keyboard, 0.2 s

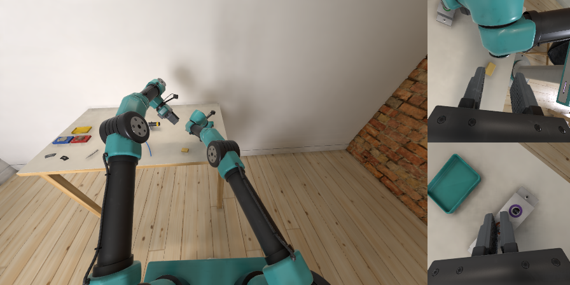R -34 644 850, 34 82 46, 81 0 -59, 9. L -228 478 715, 64 75 -15, 17 -34 -93, 40. Camera 687, 0 68 74, 100 0 0

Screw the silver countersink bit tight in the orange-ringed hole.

R> d1 f1 e2 z10
